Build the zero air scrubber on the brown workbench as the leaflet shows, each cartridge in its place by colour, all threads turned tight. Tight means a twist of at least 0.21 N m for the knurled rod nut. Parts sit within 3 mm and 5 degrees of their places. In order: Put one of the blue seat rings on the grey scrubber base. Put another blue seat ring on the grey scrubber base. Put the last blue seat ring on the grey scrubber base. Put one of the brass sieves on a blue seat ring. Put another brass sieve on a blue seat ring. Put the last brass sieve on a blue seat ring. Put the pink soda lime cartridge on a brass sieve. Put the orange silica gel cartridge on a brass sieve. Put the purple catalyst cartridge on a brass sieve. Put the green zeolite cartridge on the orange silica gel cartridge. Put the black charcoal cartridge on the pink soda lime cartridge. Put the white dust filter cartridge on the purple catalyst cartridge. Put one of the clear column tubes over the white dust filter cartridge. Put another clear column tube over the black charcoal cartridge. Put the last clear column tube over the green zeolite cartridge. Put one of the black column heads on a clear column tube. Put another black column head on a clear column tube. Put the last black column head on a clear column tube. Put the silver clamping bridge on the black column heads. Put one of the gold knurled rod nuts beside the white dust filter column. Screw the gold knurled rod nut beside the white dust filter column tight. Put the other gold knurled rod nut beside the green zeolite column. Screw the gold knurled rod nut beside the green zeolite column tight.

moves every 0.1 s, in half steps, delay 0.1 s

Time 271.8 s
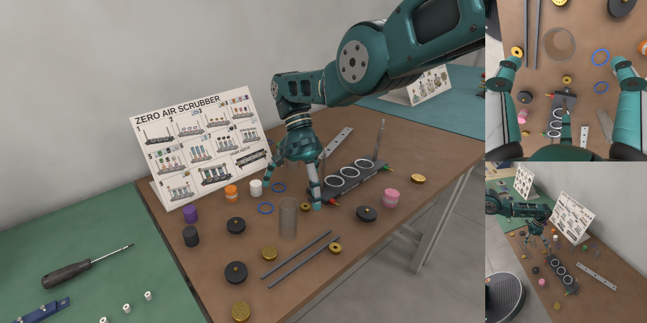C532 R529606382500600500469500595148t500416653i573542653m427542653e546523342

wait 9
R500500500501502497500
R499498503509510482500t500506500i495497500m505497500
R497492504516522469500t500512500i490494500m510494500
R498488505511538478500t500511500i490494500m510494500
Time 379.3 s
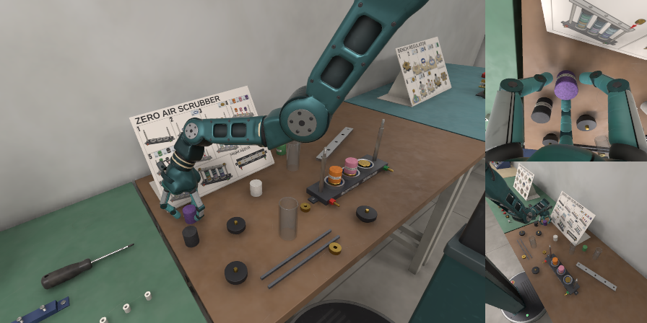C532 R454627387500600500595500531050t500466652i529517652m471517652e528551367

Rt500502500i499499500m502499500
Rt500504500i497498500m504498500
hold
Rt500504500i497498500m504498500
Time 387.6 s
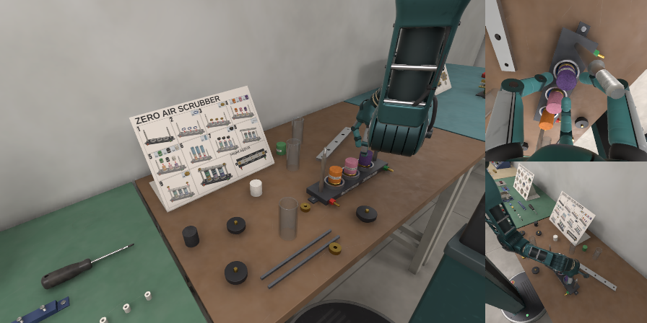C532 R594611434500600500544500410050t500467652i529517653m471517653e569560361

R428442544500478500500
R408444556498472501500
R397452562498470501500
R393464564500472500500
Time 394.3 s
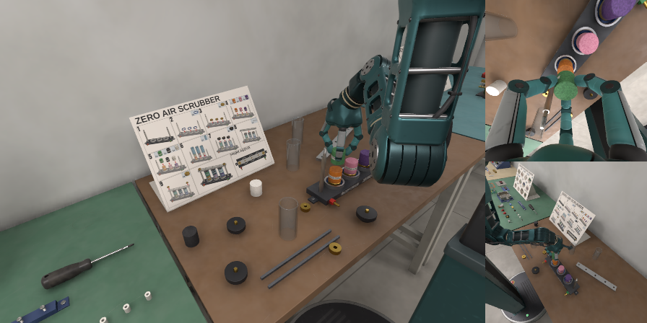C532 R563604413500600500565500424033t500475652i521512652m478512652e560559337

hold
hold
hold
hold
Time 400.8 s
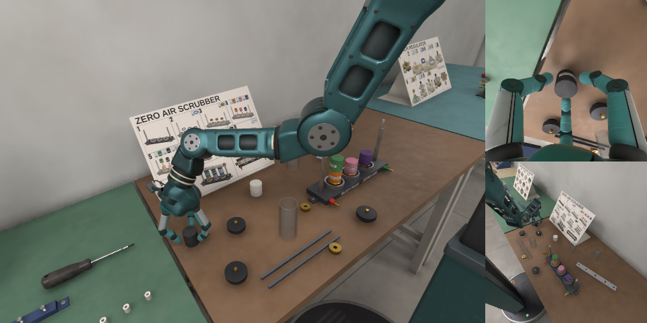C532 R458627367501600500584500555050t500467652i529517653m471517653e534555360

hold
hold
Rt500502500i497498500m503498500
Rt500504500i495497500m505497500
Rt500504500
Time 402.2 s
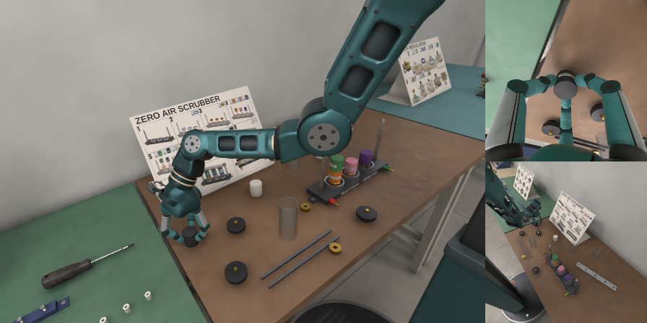C532 R458627367500600500584500555033t500474652i521512652m479512652e535555360

Ri487492494m513492494
hold
hold
R500488500
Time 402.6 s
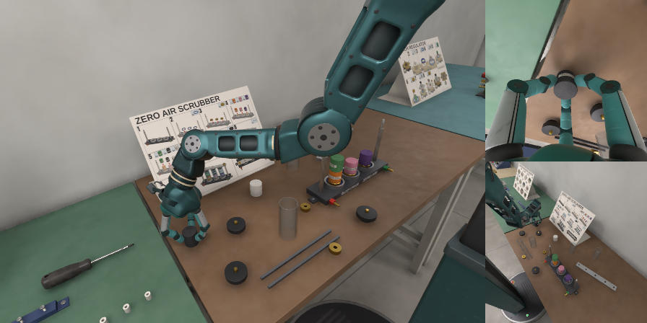C532 R458627367500600500584500555033t500474652i521512652m479512652e535555360

R501476502
R505472511500504500500
R515474524500508500500
R530468550500514500500
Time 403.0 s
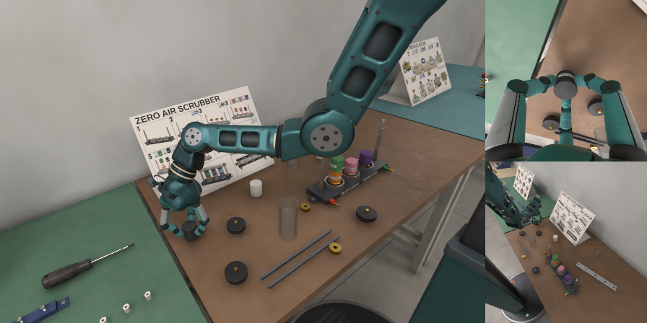C532 R459622369500600500585500552033t500474652i521512652m479512652e537556360

R546460577500522500500
R558454596500528500500
R565452604502532499500
R571452603501534497500
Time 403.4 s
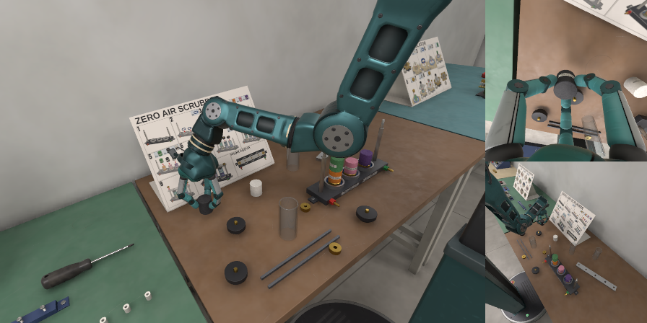C532 R469613386499600500593501538033t500474652i521512652m479512652e543558362

R576454600499534498500
R581458593502534499500
R583462583502534499500
R568470562501528497500
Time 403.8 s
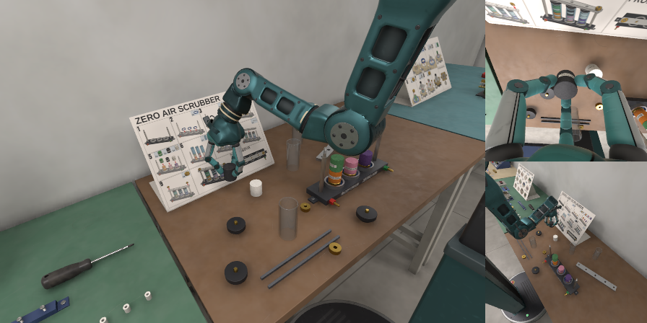C532 R486604407499600500599501512033t500474652i521512652m479512652e550559364

R553480542501520497500
R542486530501514497500
R541488528500514500500
R562484538500522500500
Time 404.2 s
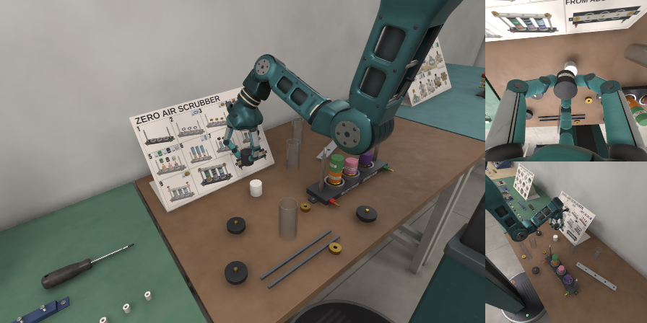C532 R498599416500600500600500497033t500474652i521512652m479512652e554559365

R590478548501532497500
R608478548501536497500
R610482543500536500500
R589488529500528500500
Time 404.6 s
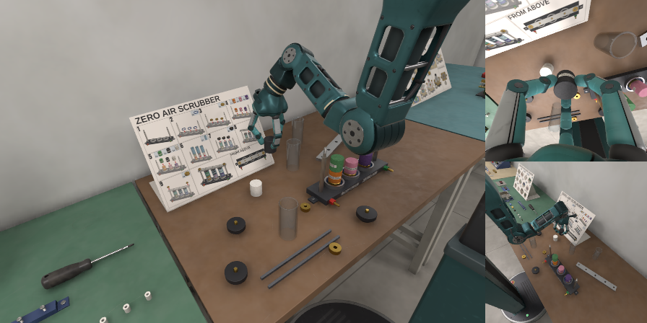C532 R518595426499600500597501474033t500474652i521512652m479512652e558559364

R565494516501520497500
R552498509501516497500
R554498508501518497500
R578498507499526498500
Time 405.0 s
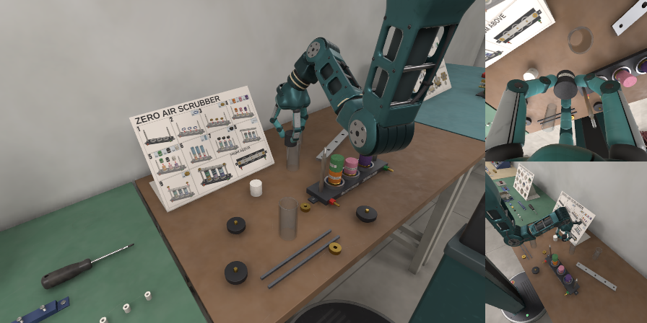C532 R533594429499600500591501459033t500474652i521512652m479512652e561560362

R606500504499536498500
R615504497500538500500
R605506489500536500500
R577506488501526497500
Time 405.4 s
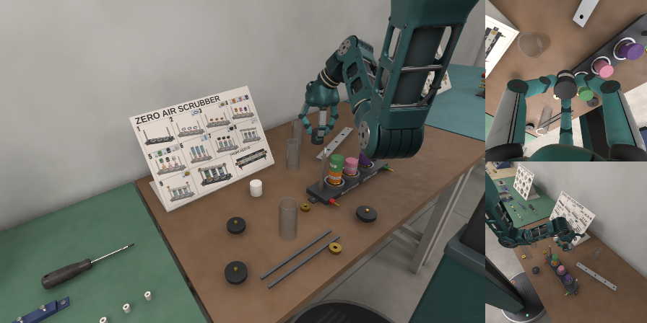C532 R558594429499600500575501434033t500474652i521512652m479512652e564560356

R553506489501518497500
R552510487499520498500
R563514483499524498500
R568522483499524498500
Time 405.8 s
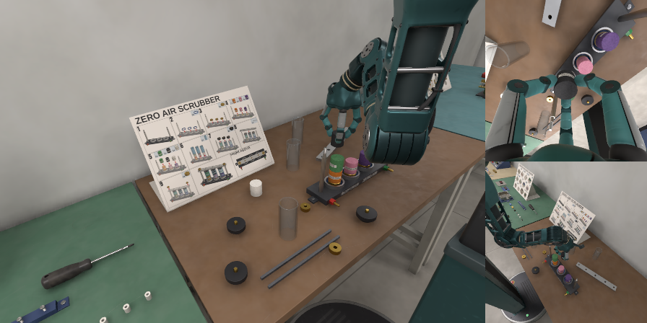C532 R569596426499600500565500424033t500474652i521512652m479512652e564560354

R560530485499522498500
R536536491499514498500
R512534496
R500522500
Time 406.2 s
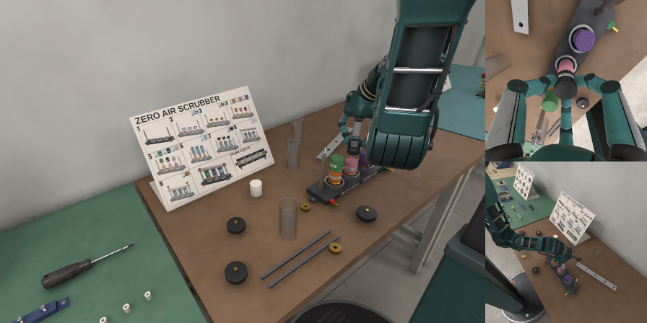C532 R579603424499600500555500416033t500474652i521512652m479512652e563560351

hold
hold
hold
hold
hold
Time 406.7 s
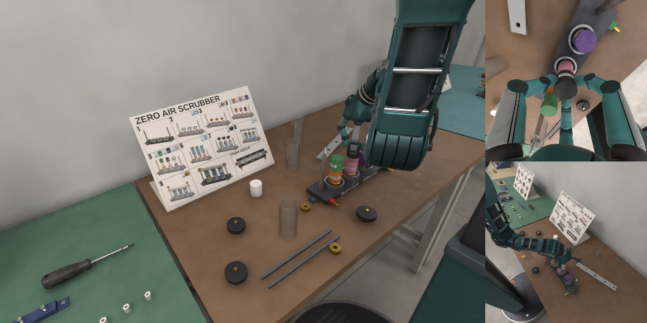C532 R579604424500600500555500416033t500474652i521512652m479512652e563560350

hold
R497510499
R498518496
R498518496
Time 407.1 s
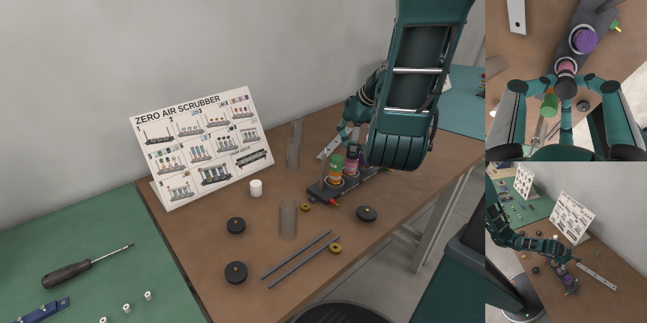C532 R579606424500600500555500417033t500474652i521512652m479512652e563560350

R499514498
R500508500
hold
hold
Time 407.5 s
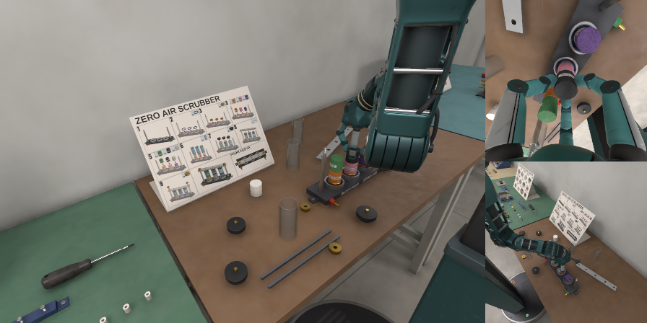C532 R579608423500600500555500417033t500474652i521512652m479512652e562560349

R500500500
Rt500507497i490493495m510493495
Rt500503499i497498499m503498499
Rt500499500i501500500m499500500
Rt500499500i501501500m499501500
Rt500498500i501501500m499501500
Rt500498500i502501500m498501500
Rt500495500i505503500m495503500
Rt500496500m495503500
Rt500498500
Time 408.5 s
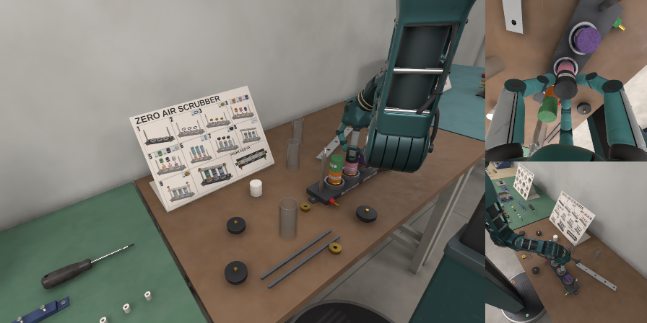C532 R579608423500600500555500417041t500470652i524514653m476514653e562560349

hold
hold
hold
R500488500t500499501i501501500m499501500
R500474500
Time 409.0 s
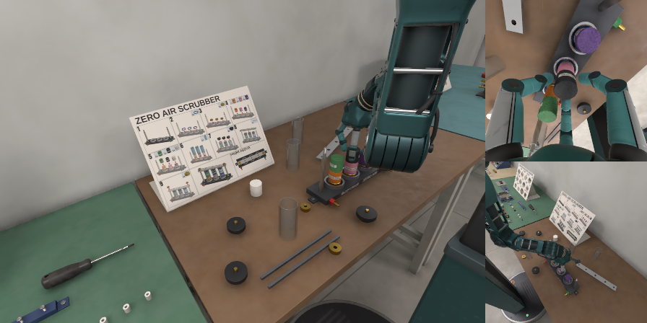C532 R579608423500600500555500417048t500468652i528516653m472516653e562560349

R500462500t500499500
R496456502
R480454506500494500500
R463456510500486500500
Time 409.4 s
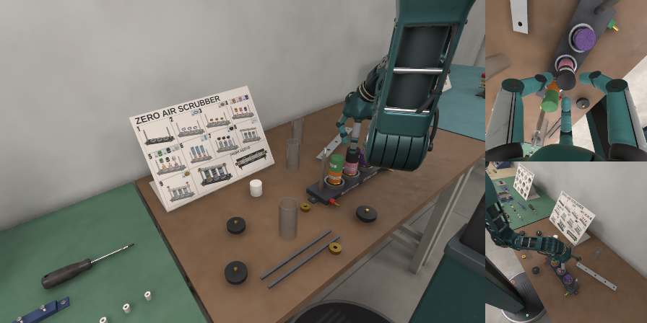C532 R578601423500600500555500416050t500467652i529517653m471517653e563560350

R456468511500484500500
R458480510500484500500
R458488510498484501500
R452490511499482503500
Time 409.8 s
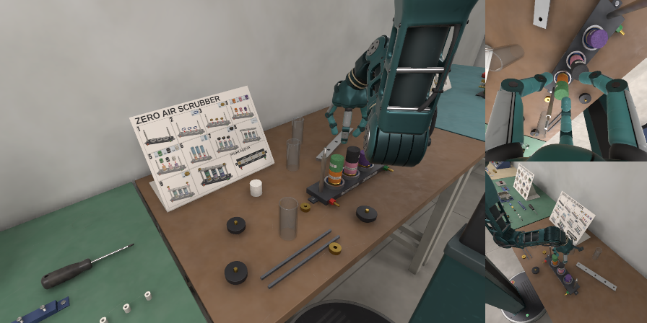C532 R569593426501600500565500424050t500467652i529517653m471517653e564560354

R434490511501478502500
R421492509500474500500
R433496505500478500500
R452500502501484502500
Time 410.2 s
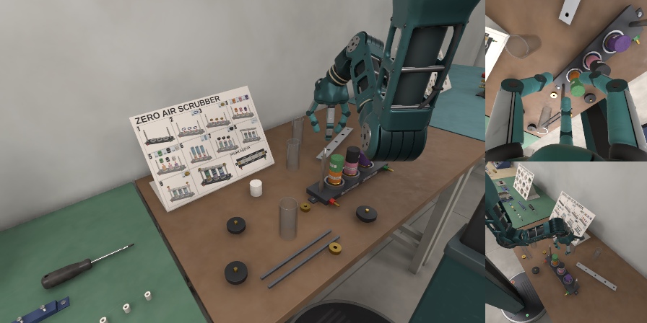C532 R556592428501600500576499435050t500467652i529517653m471517653e564560356

R454504499501484502500
R445510497499480503500
R429518494499476503500
R422524488500474500500
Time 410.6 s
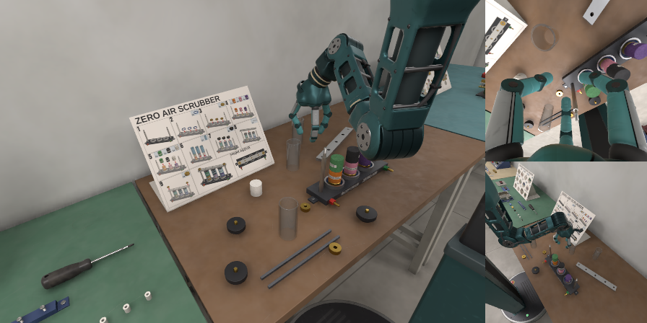C532 R544593428500600500584500446050t500467652i529517653m471517653e563560358

R437522487500480500500
R457518491501486502500
R461520489501486502500
R451530483499482503500
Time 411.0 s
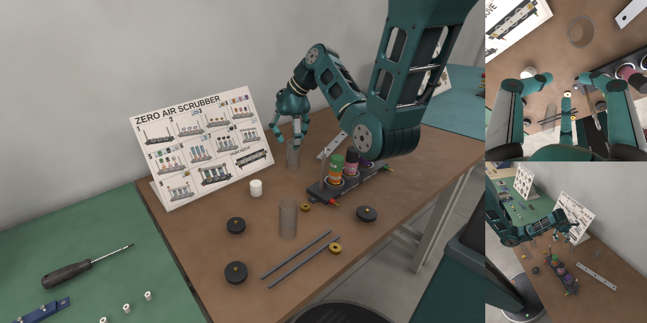C532 R529598425501600500592499461050t500467652i529517653m471517653e562560358

R433544474501476502500
R415558465500472500500
R414566459500472500500
R423564459501474502500
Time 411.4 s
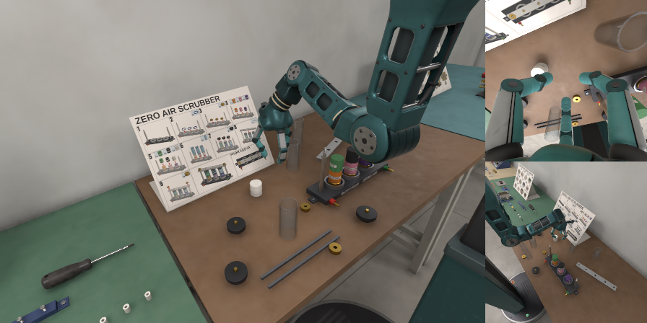C532 R516607420501600500597499476050t500467652i529517653m471517653e561560357

R442548467499480503500
R463530481499486503500
R482514491
R495504498501498502500
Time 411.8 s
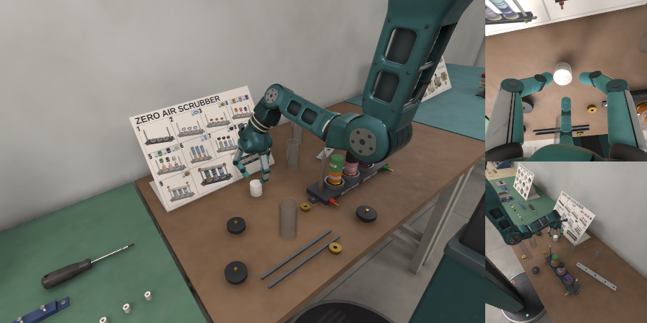C532 R503618413501600500600499492050t500467652i529517653m471517653e559560358

hold
R502500499
hold
hold
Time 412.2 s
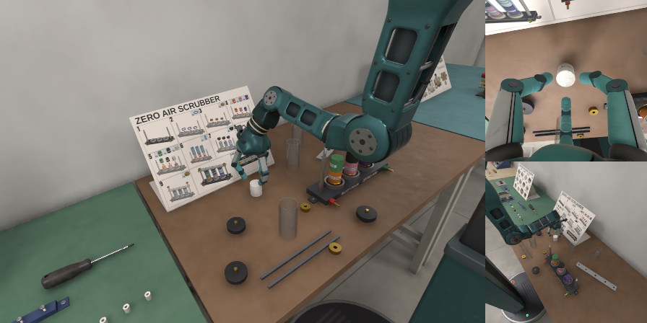C532 R502618413500600500600500493050t500467652i529517653m471517653e559560358

hold
R498518501
R499538503
R501542502
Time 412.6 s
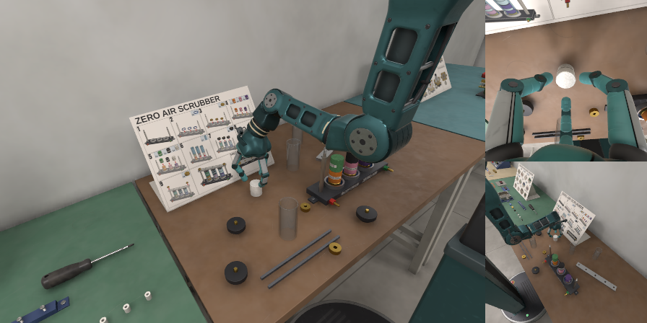C532 R502621413500600500600500493050t500467652i529517653m471517653e559560358

R500538500
R500522500
hold
R500500500
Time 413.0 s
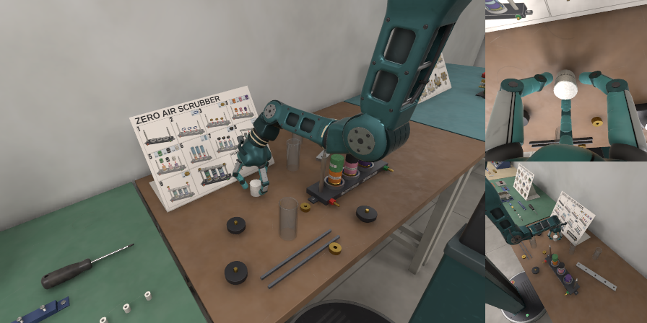C532 R502627413500600500600500493050t500467652i529517653m471517653e558560359

hold
Rt500503500i497498500m503498500
Rt500505500i495497500m505497500
hold
Rt500505500i495497500m505497500
Rt500505500i495497500m505497500
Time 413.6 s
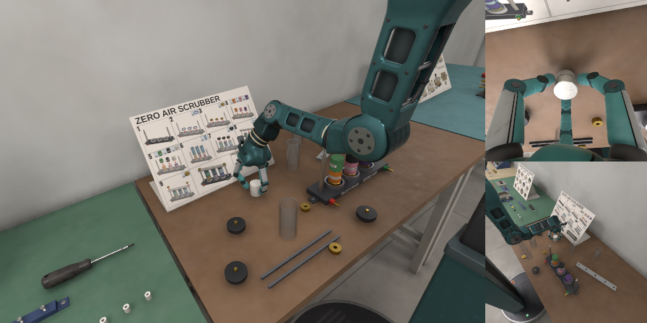C532 R502627413500600500600500493041t500471652i525514653m475514653e558560359

Rt500505500i495497500m505497500
Rt500501500i498499499m502499499
Rt500505498i493496497m507496497
Rt500509496i488493494m512493494
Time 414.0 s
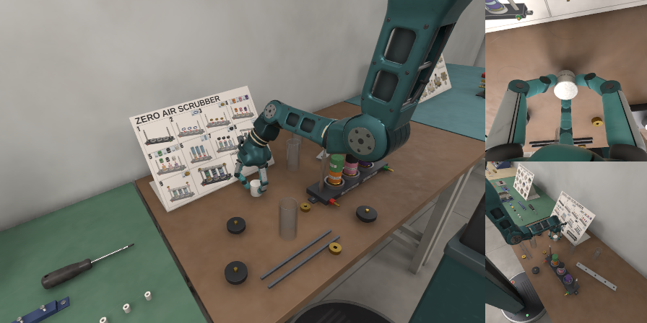C532 R502627413500600500600500493035t500474653i522513653m478513653e558560359

Rt500511495i485491493m515492493
Ri486492493
hold
hold
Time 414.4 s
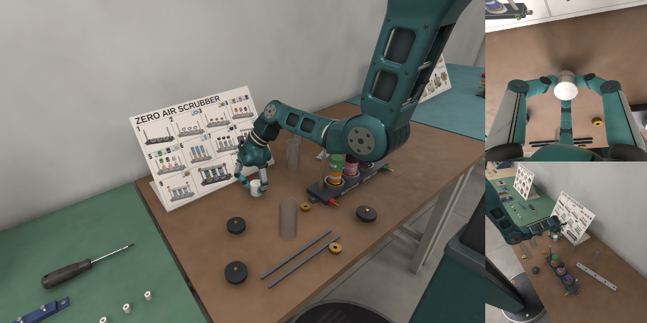C532 R502627413500600500600500493033t500475652i521512652m479512652e558560359

R500486500
R503474501
R510470502500502500500
R522468504500506500500
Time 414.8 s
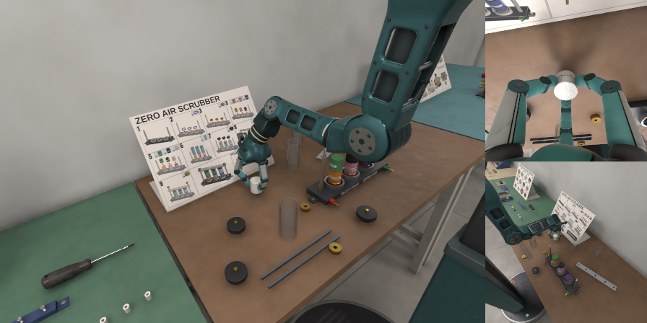C532 R503624413500600500600500493033t500475652i521512652m479512652e559560359

R551456512500512500500
R579444518500520500500
R597434522500526500500
R605428525499528498500
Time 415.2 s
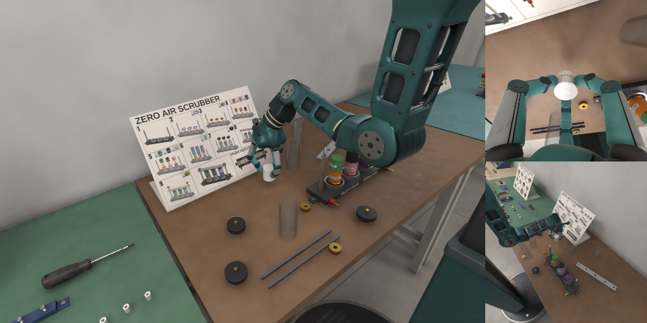C532 R518611417499600501598501478033t500475652i521512652m479512652e563560353

R610430527499532498500
R613436527499536498500
R617442527499538498500
R620450528498540496500
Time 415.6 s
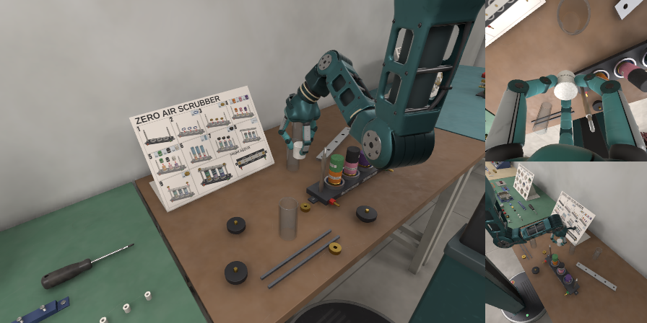C532 R540598422499600500590501457033t500475652i521512652m479512652e564560351

R626462530498540496500
R628472531499540498500
R631482532501540497500
R628494531501538497500
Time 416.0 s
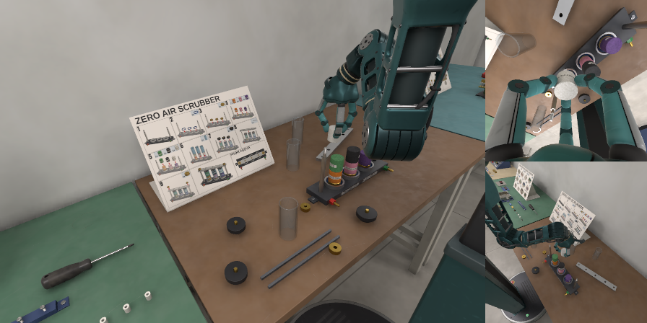C532 R567591428499600500573501432033t500475652i521512652m479512652e565560357

R620508528499532498500
R605520525499526498500
R572538517499516498500
R537552510501508497500
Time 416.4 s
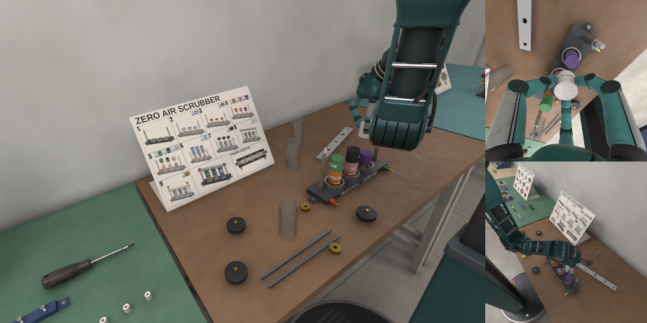C532 R592593433499600500556501417033t500475652i521512652m479512652e571559365

R513554504
R503546501
R500526500
hold
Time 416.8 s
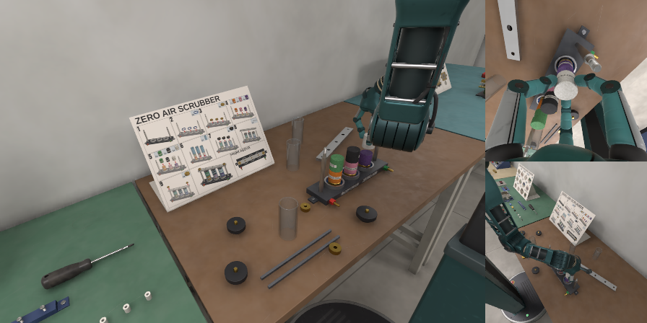C532 R594604434500600500555500416033t500475652i521512652m479512652e571559364

R500502500
hold
hold
hold
hold
